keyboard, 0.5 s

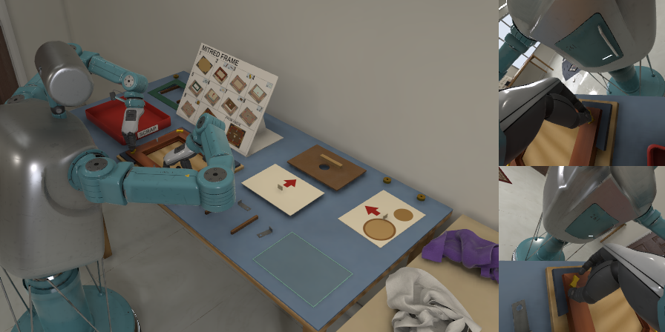R -224 926 1211, -3 100 0, -100 -3 4, 20, tips 15 22 125, 15 71 125, 6 43 74. L -401 924 1399, 0 100 1, 0 -1 100, 0, tips 15 -40 125, 18 -50 125, 6 -45 65. Base. Camera 973, 0 58 81, 100 0 0

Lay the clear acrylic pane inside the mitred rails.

R> r33 s1 x1 L> thumb 1 -6 -3 index 1 5 -3 middle 0 1 1
